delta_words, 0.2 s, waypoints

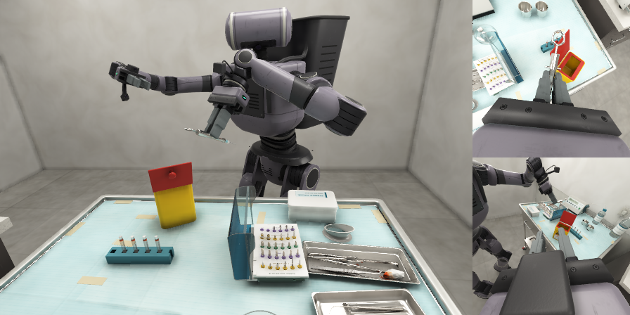R -345 85 973, 67 22 -71, -61 -38 -70, 29. L -73 186 647, -47 74 -48, -73 -3 68, 11. Camera 435, -3 37 93, 100 7 0

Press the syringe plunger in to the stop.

R left 15 up 2 near 9 tipaway 7 cw 4 tipright 12 close 8 L left 46 up 21 away 38 tipnear 8 cw 19 tipright 6 close 11
